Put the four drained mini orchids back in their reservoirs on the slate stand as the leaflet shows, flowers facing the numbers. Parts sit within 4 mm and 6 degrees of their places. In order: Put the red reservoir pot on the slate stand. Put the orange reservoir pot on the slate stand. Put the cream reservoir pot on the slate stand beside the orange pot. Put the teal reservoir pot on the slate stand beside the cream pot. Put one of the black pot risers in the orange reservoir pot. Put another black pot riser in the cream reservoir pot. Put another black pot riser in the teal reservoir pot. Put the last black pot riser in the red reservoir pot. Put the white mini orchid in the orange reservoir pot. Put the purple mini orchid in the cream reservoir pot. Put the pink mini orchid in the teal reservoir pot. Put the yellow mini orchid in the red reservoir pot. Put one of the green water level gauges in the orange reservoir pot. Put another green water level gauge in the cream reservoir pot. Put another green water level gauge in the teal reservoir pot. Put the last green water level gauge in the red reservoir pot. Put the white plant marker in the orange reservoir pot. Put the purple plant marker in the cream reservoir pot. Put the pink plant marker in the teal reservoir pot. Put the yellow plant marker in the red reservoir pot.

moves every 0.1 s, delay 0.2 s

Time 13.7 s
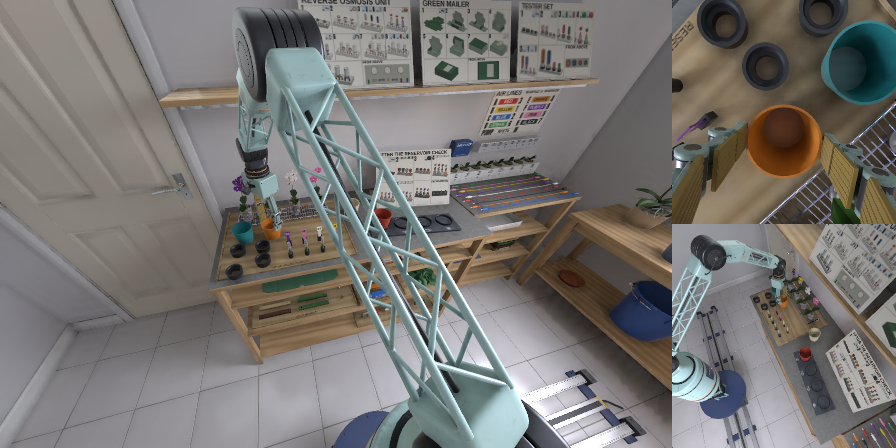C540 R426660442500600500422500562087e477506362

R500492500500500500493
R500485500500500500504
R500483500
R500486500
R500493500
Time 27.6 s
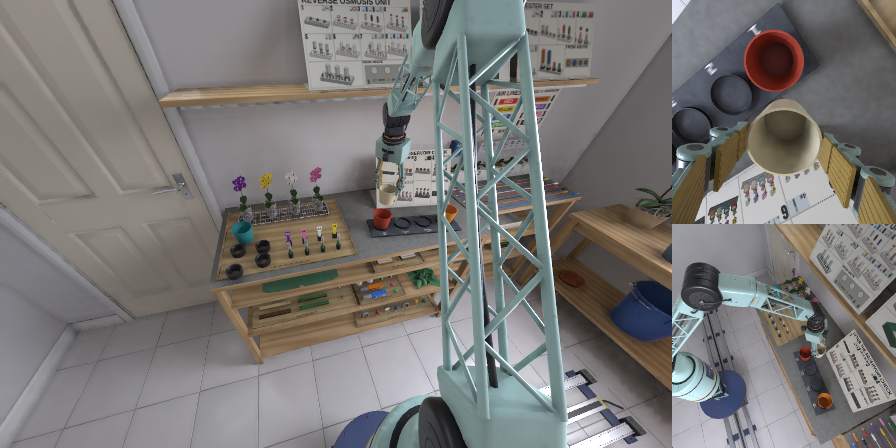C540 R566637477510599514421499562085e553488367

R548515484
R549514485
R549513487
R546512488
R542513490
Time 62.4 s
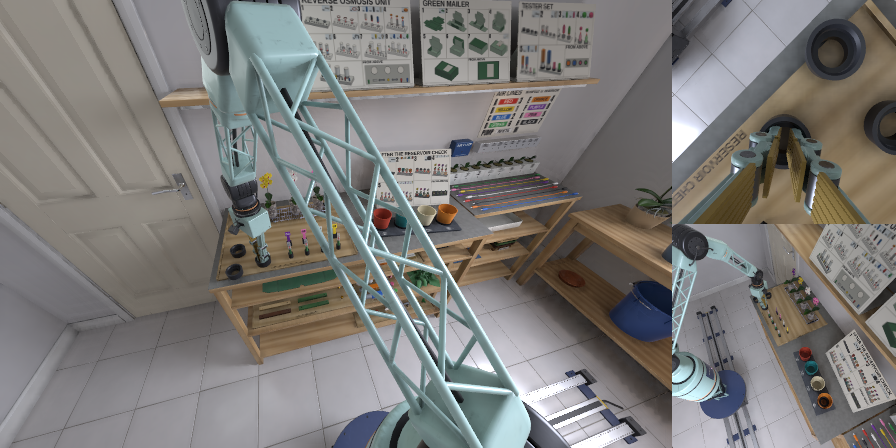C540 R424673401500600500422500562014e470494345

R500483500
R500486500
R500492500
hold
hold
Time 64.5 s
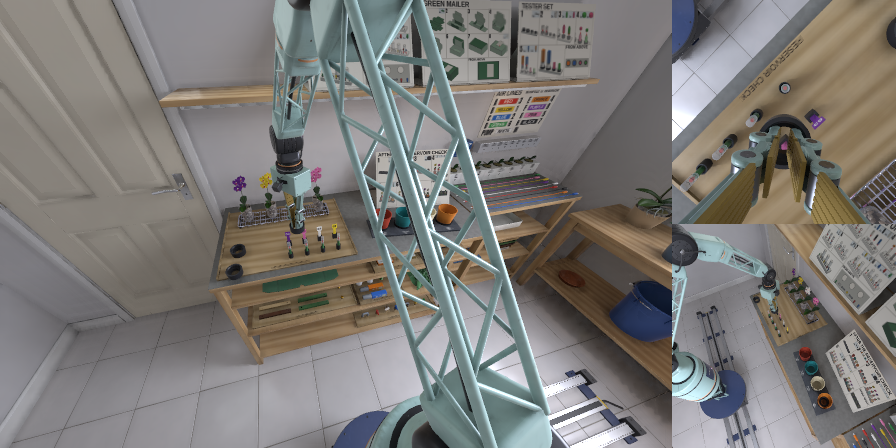C540 R466645424498600499422499562014e504478348

R548501525
R549502525
R549502525
R548501524
R549501523
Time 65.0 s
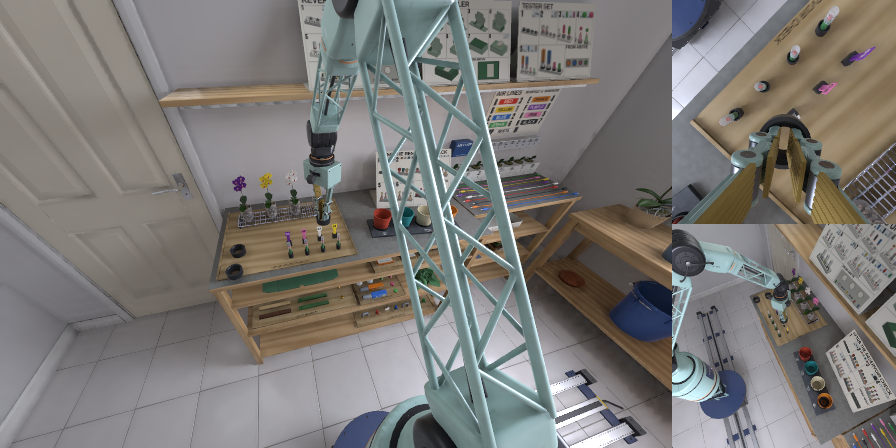C540 R490645436498600499422499562014e516480354

R550501521
R551501520
R551500519
R551501517
R552501516
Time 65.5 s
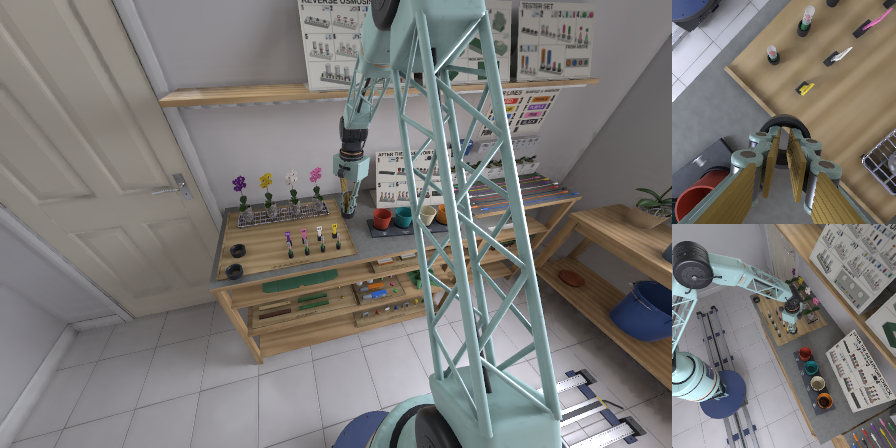C540 R517646448498600499422499562014e531483361

R553500514
R553500513
R553500511
R553500510
R554499509
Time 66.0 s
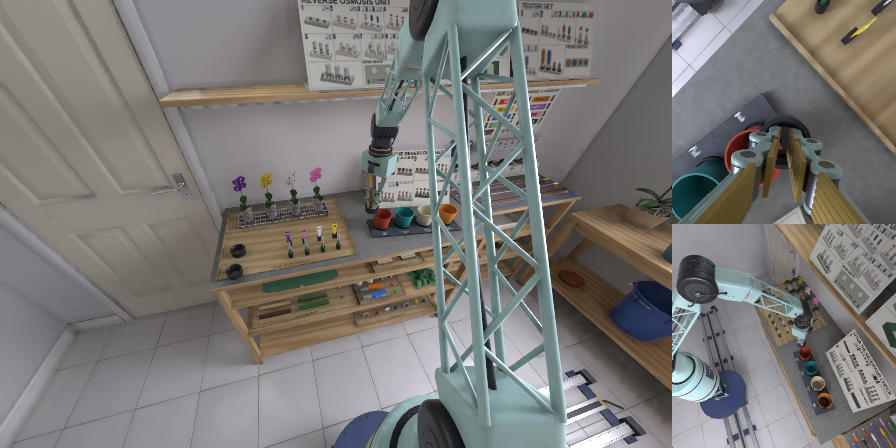C540 R548646456498600499422499562014e550487366

R554500508
R554501506
R554500507
R554500507
R554499507
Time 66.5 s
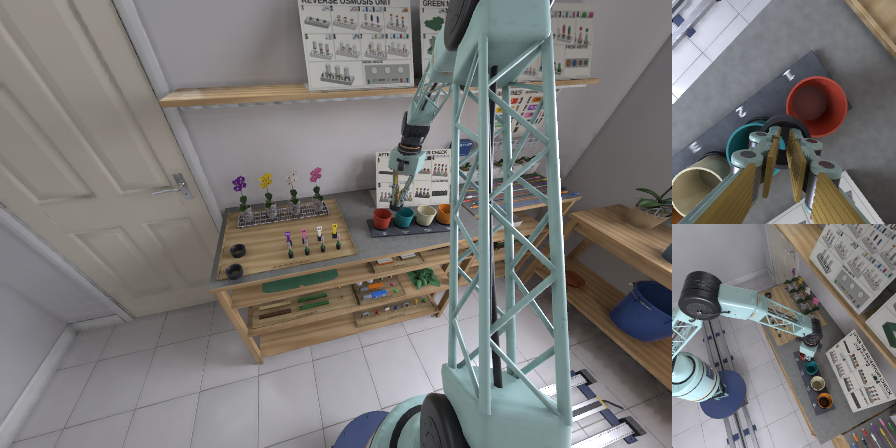C540 R577646460498600499422499562014e566490368

R553500507
R549501506
R544504506
R530510504
R516516502
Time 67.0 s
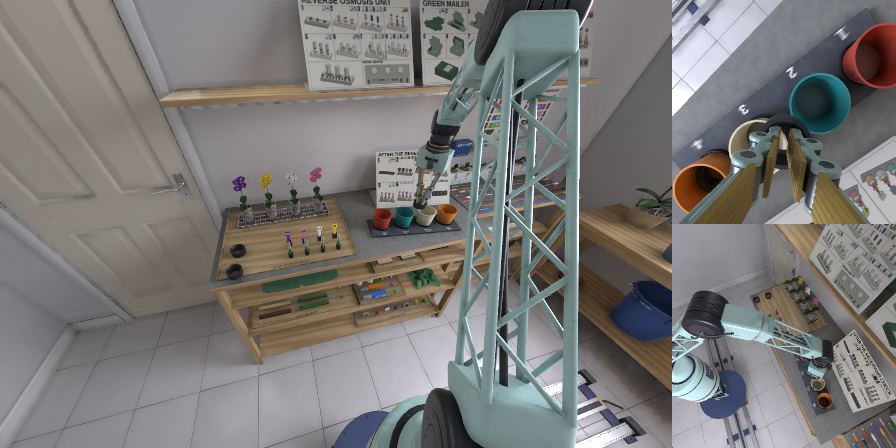C540 R602646464498600499422499562014e579495369

R505512501
hold
R499500500
hold
hold
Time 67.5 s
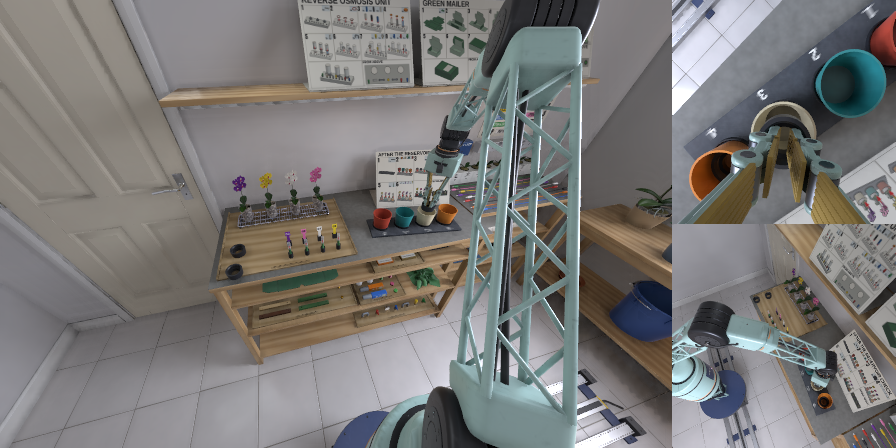C540 R611650465499600500422499562014e584499372

hold
R500511500
R500523500
R500533500
R500532499
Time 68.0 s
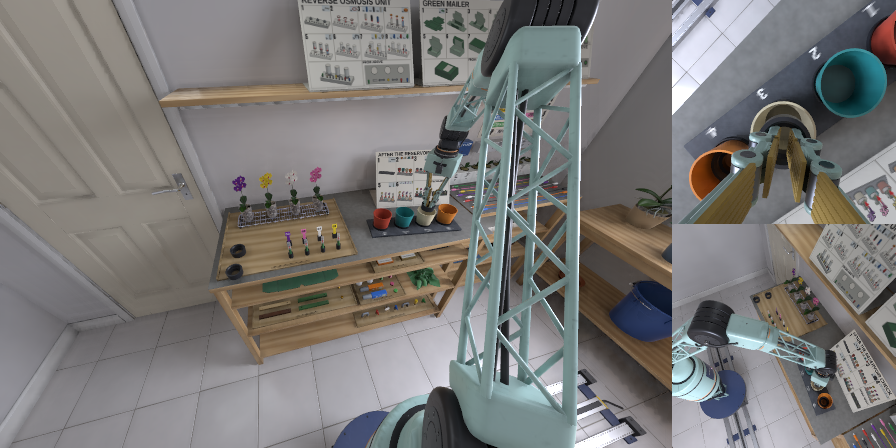C540 R611652465500600500422500562014e584500372

R500528499
R500523500
R500516500
R500512500
R500507500
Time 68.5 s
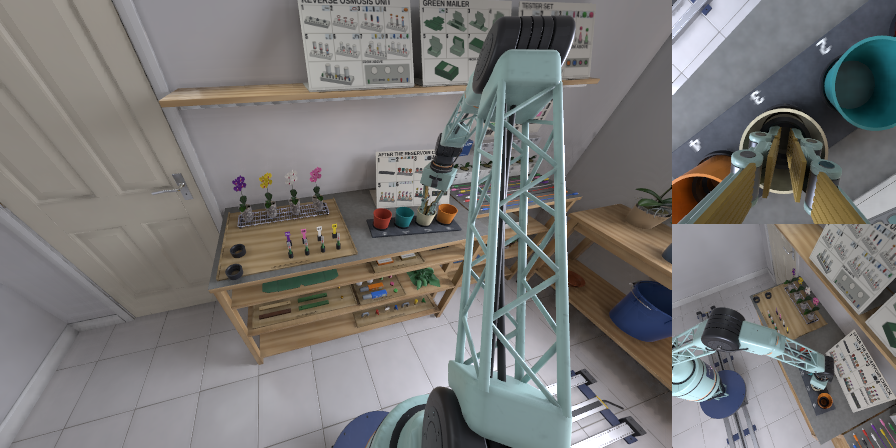C540 R611668465500600499422500562014e586509378

hold
hold
R500501500500500500492
hold
hold
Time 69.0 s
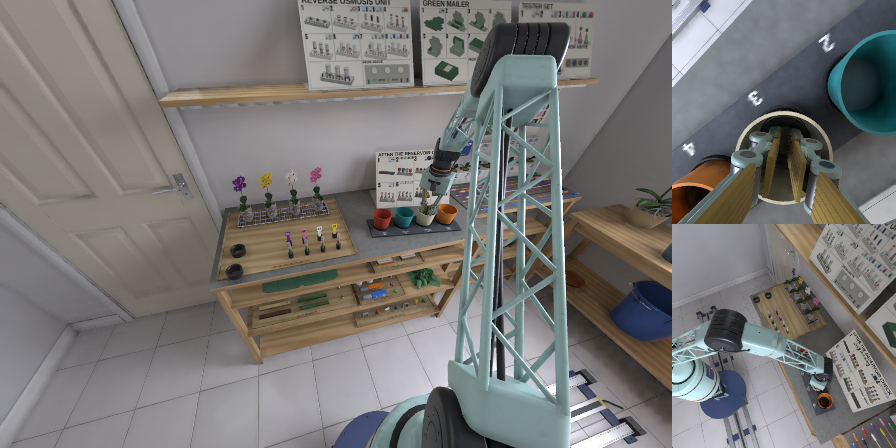C540 R611671465500600500422500562014e586509379

hold
R500497501
R500483501
R500467500
R498455499
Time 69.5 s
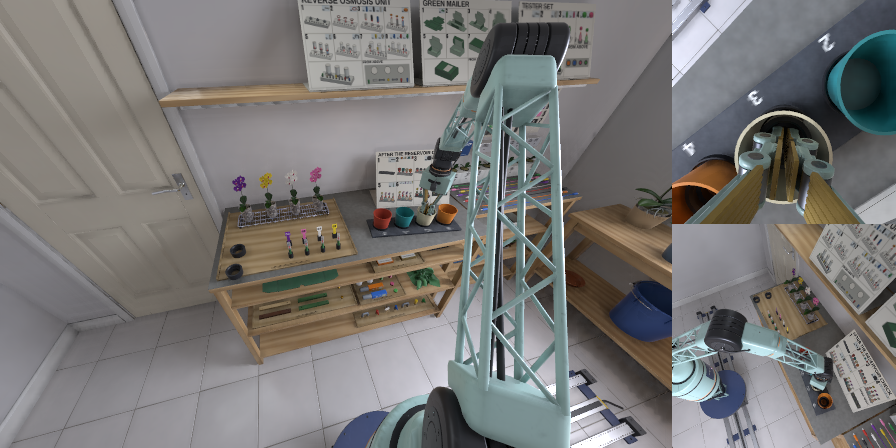C540 R611670464500600500422500562004e586509379

R494454499
R480465495
R466479492
R454493489
R447498487
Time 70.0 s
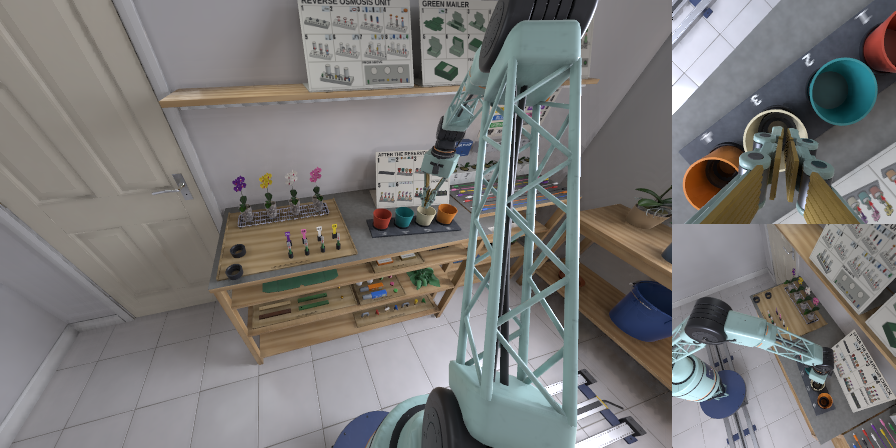C540 R606650463500600501422499562004e582497371

R444500487
R444500487
R445500486
R444499486
R444500487
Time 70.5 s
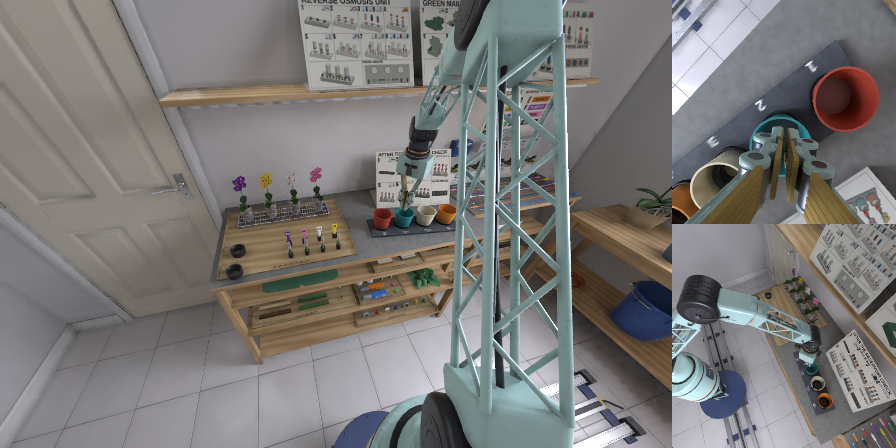C540 R574648456501600501422500562004e562488366

R444500487
R445500486
R445500487
R445500487
R444499487
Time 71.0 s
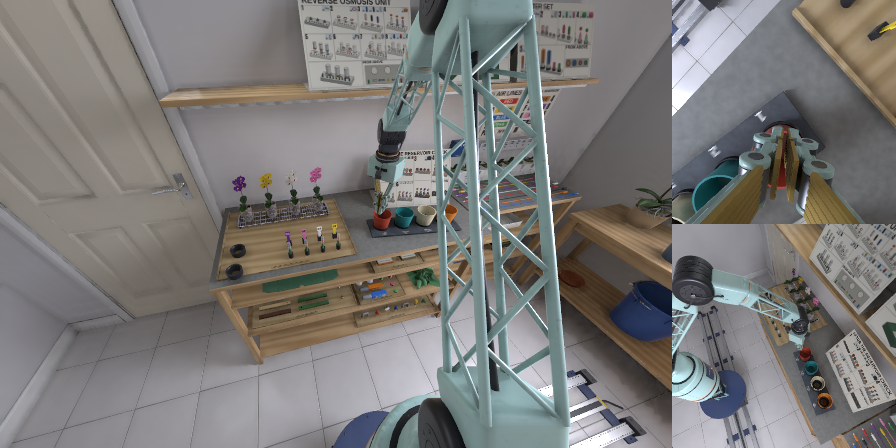C540 R544649449501600500422501562004e545483362

R445500487
R445500487
R445500487
R444500487
R444501487
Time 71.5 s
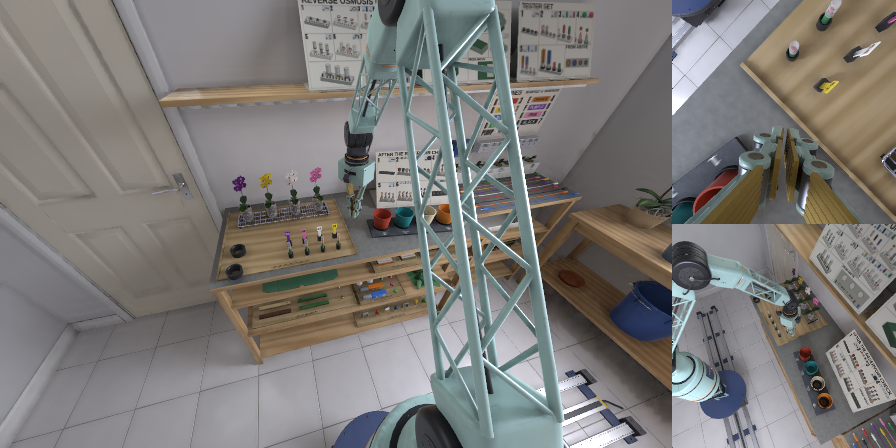C540 R517648443501600500422501562004e532481359

R445501487
R445500487
R444500487
R444500487
R445501487
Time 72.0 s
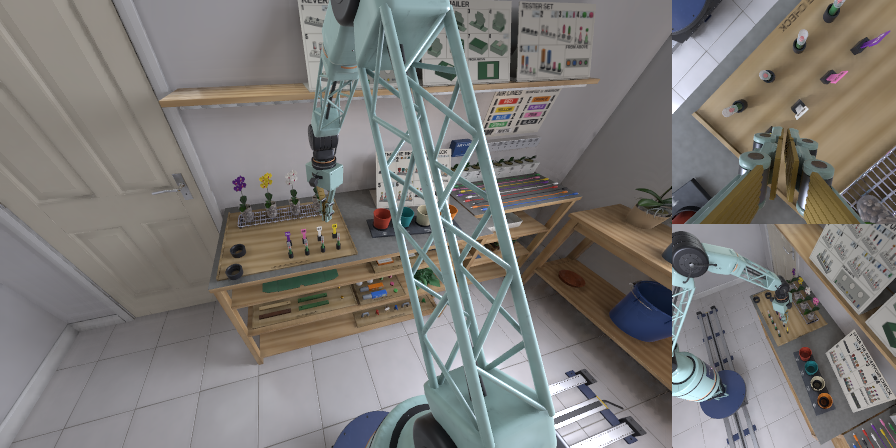C540 R487648436501600500422501562004e515481355

R445501487
R445502487
R445503487
R445504487
R445506487
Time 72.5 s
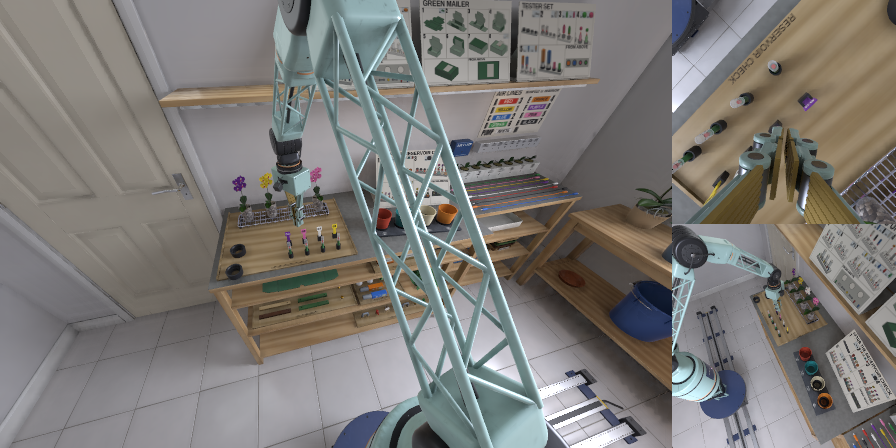C540 R457649429501600500422501562004e498484352

R444507488
R445509487
R446510487
R446511488
R446512487
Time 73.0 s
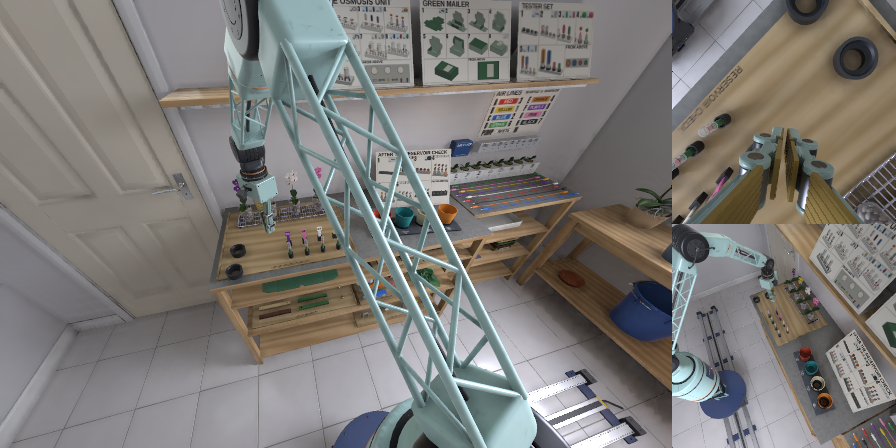C540 R428652422501600500422501562004e480490349

R447513488
R450513488
R460512491
R471509494
R485504498
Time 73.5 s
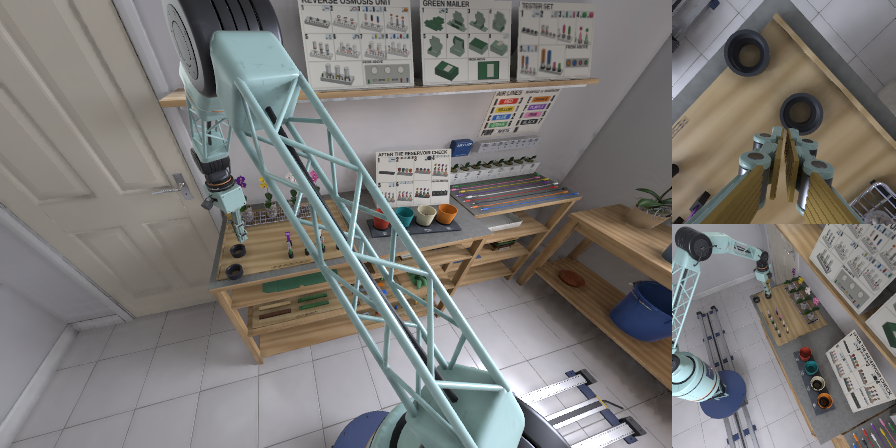C540 R398659415502600499422502562004e460503346

hold
R501500500
R501500500
R500502500
R500509501
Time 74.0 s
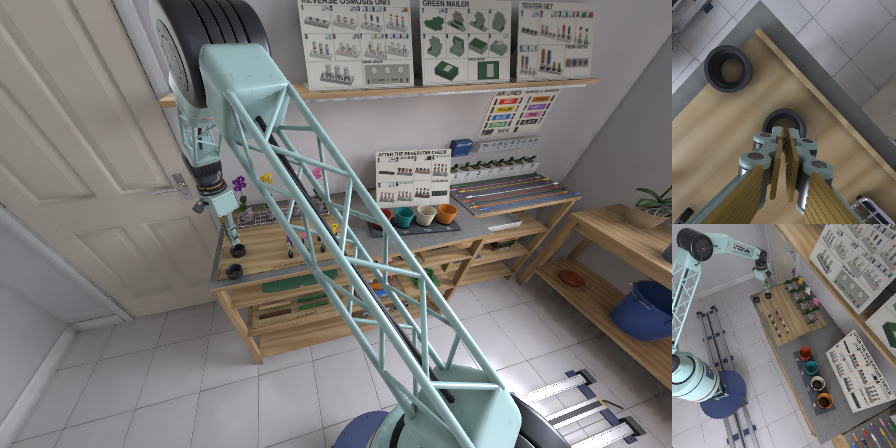C540 R394660414500600500422500562004e458504346

R500516500
R500521500
R500522500
R500520500
R500516499501500500500
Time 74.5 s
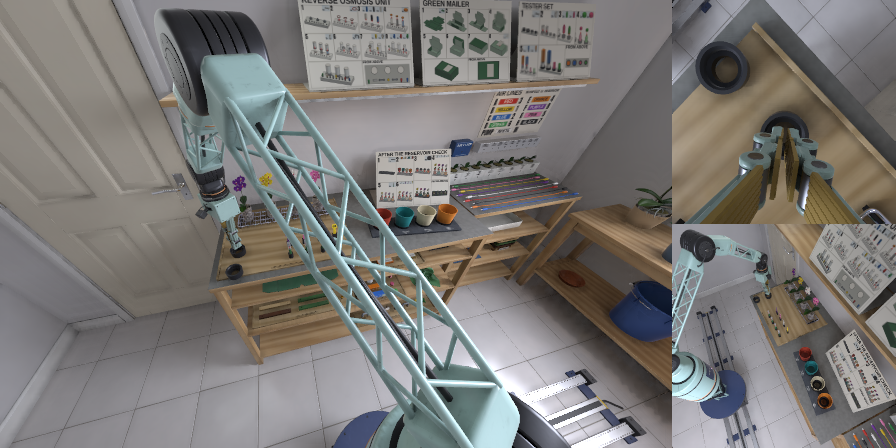C540 R394669414500600500422500562004e456509348

R500507500
R499502500
hold
hold
R500501500500500500511
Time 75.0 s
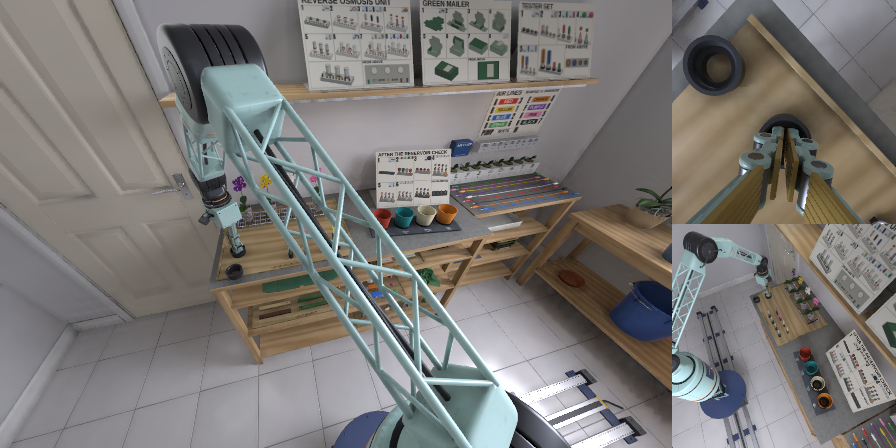C540 R394673414500600500422500562004e455511349

hold
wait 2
R500500500
R500494500
R500486500
R500482500
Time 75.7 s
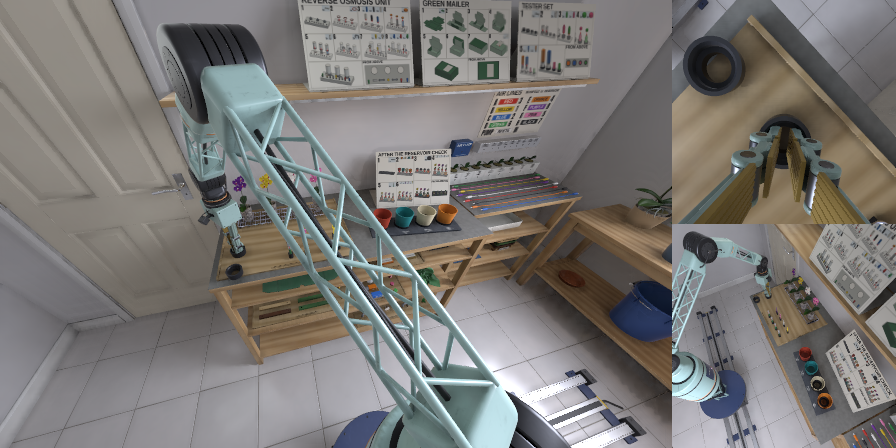C540 R394673414500600500422500562014e455510349

R500485500
R500493500
hold
hold
hold
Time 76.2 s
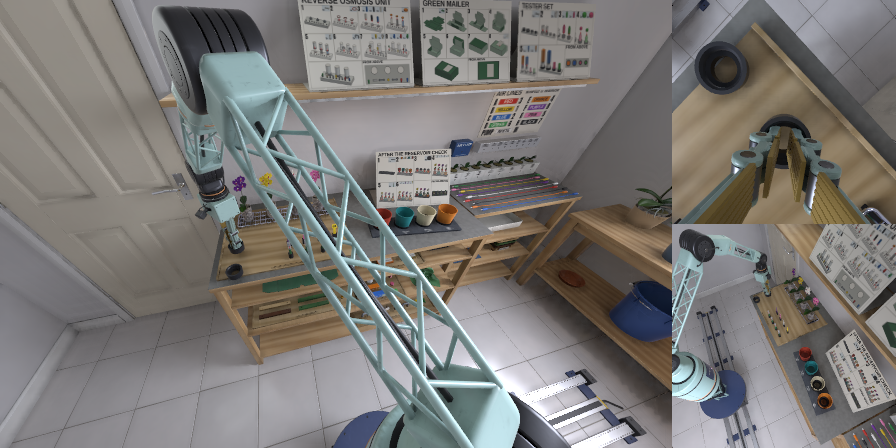C540 R394666414500600501422500562014e457507347

R513494506
R528487512
R540481517
R544480518
R547481520
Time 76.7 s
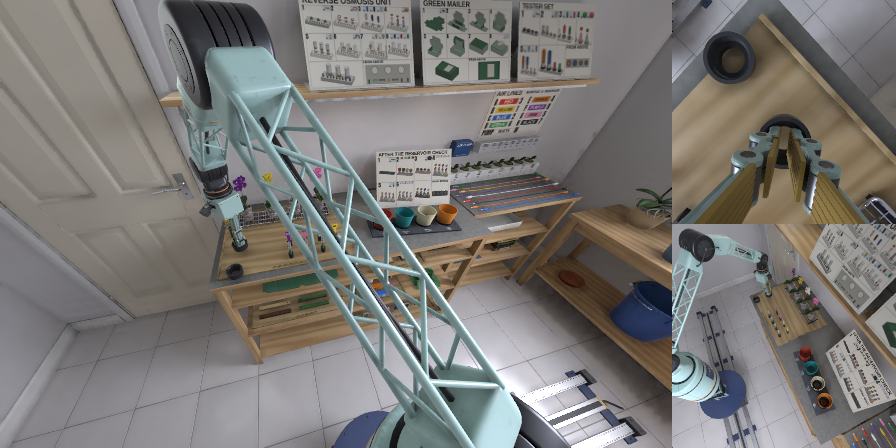C540 R400664416500600501422500562014e460504348

R550481520
R549484519
R550486517
R551487517
R552488516
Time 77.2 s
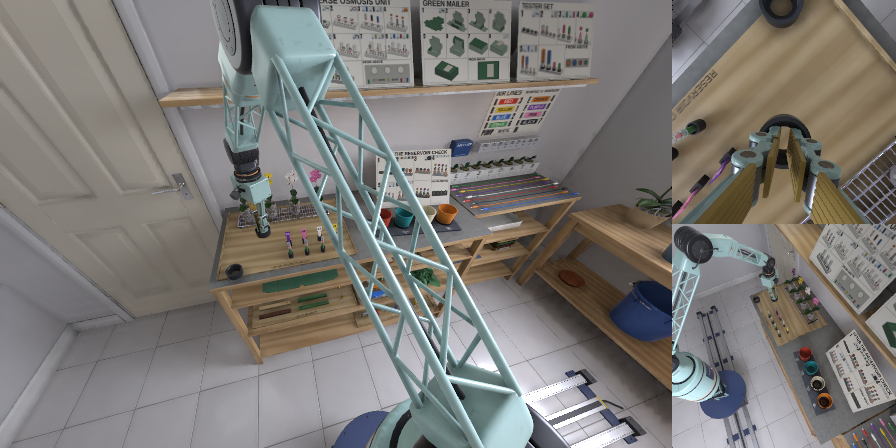C540 R425654426499600501422499562014e478494351

R552491516
R553492515
R553494514
R553496513
R553497512
